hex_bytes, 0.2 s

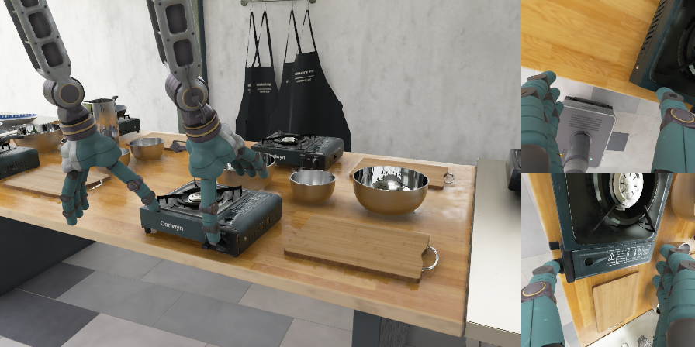R -82 446 1063, 22 90 38, 39 -44 81, 202, tips 0 -120 232, 37 117 235, 0 116 235, -37 116 235. L -427 488 1125, 16 97 19, 98 -13 -16, 202, tips 0 119 232, 37 -117 234, 0 -117 234, -37 -117 234. Camera 1337, -1 33 94, 100 2 0

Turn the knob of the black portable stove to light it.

7FB8257B18008008000008008008008008008008008008008008008008047F98028008008000B5800800800800800800800800800800800800
